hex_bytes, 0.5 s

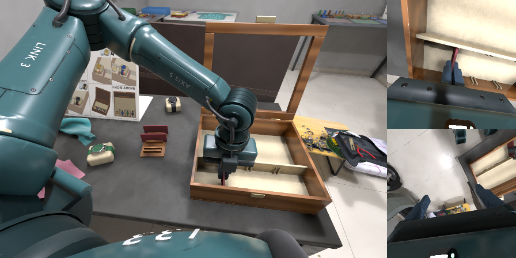R 411 74 118, 0 100 0, -91 0 43, 110. L 79 381 236, 0 100 0, 99 0 -12, 4. Base. Head 25 43. Camera 438, 0 68 73, 100 0 0

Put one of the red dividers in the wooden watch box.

800800800800800800000801800893800800800FFF800800800800800
